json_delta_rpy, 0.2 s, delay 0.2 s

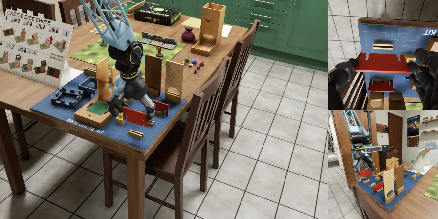R 507 -399 130, 21 -1 -98, 9 100 1, 98, tips 0 -61 175, 30 71 178, 0 60 179, -30 71 178. Base. Camera -424 -832 855, 78 27 -57, 35 -93 5

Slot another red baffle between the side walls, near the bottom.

{"arm": {"position": {"x": 26.7, "y": 13.2, "z": 37.8}, "grip": 0.55}}
